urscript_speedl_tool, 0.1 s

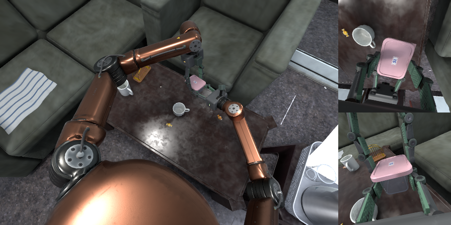R 152 784 464, -58 37 73, 78 0 63, 55. L 141 745 478, 21 94 -26, 78 0 63, 75. Camera 1368, 0 93 36, 100 0 0

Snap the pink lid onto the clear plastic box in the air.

speedl(in_tool([0.000, 0.000, 0.000, 0.00, 0.00, 0.00]), a=5) # right
rq_move(197) # right
speedl(in_tool([0.001, 0.001, -0.054, 0.00, 0.00, 0.00]), a=5) # left
rq_move(145) # left
